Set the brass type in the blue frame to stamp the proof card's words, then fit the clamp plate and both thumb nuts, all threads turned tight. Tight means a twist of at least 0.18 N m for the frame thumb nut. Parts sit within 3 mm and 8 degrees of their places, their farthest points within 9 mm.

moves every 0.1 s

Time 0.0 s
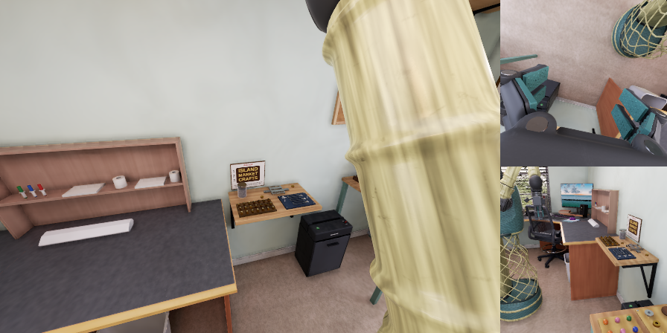C525 R611606346500600500403500475112e527472306

hold
B500500497
B500500489
R500500500 B500500478
R501500499 B500500466
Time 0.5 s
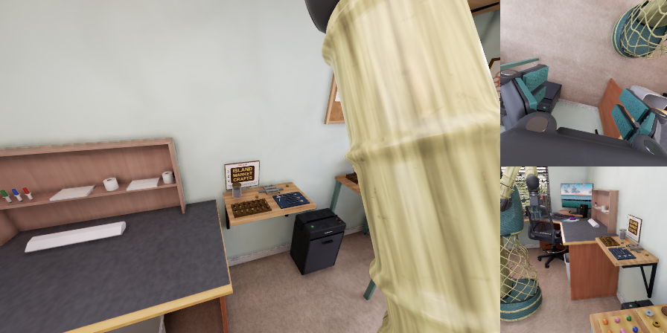C525 R611606346500600500403500475112e526472307

B500500456
R501500498 B500500448
B500500440
R500499499 B500500433
R501499499 B500500429
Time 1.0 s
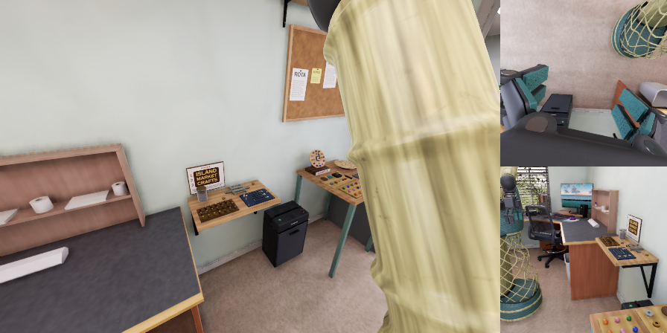C525 R611606346500600500403500475112e525472307

B500500424
B500500422
B500500422
B500500424
B500500427
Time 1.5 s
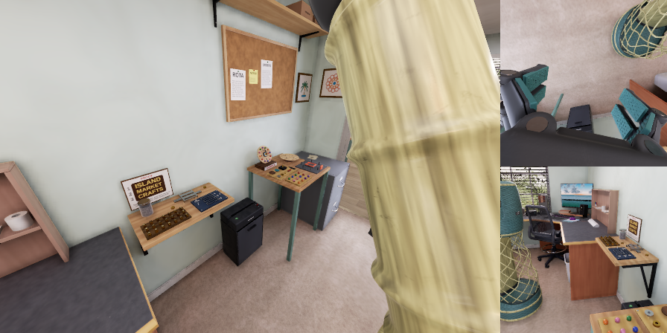C525 R612606346500600500403500475112e525472307

B500500430
B500500436
B500500445
B500500454
R498499501 B500500462
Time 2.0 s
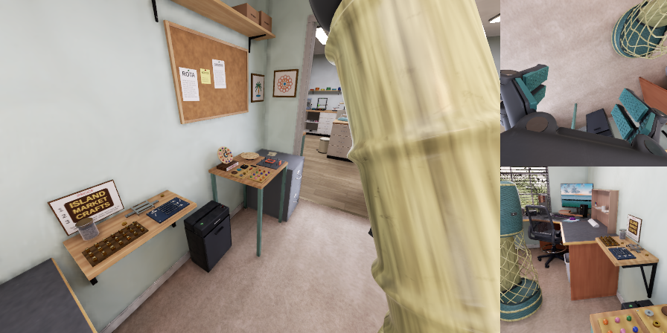C525 R611606346500600500403500475112e526472306

B500500473
R498500501 B500500484
hold
B506500500
B516500501
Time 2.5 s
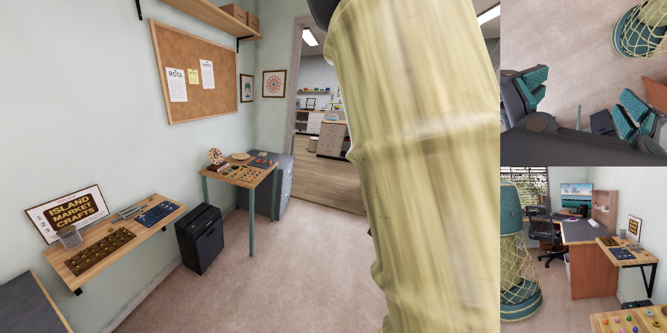C524 R611605346500600500403500475112e527472306

B525500501
B534500501
B542500500
B549500500
B556500500
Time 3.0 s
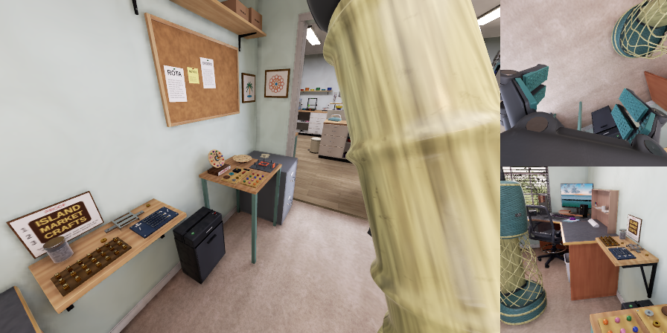C525 R611606346500600500403500475112e528472304

B562500501
B565500501
B568500501
B568500500
B569500500
